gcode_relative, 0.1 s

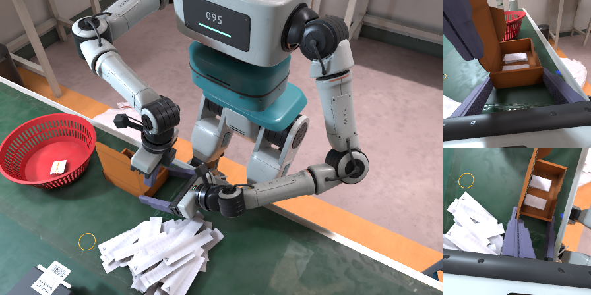R 451 22 114, 6 -26 -96, -97 -22 0, 1. L 410 -13 21, 12 -93 -36, -99 -13 0, 103. Base. Camera 797 526 881, -53 -41 -74, -61 79 -1

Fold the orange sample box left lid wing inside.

T1 G91 G1 X-3.4 Y-1.7 Z0.1 A0.1 B-0.1 C6.6 S0.0
T2 G91 G1 X0.0 Y0.0 Z0.0 A0.0 B0.0 C0.0 S97.9
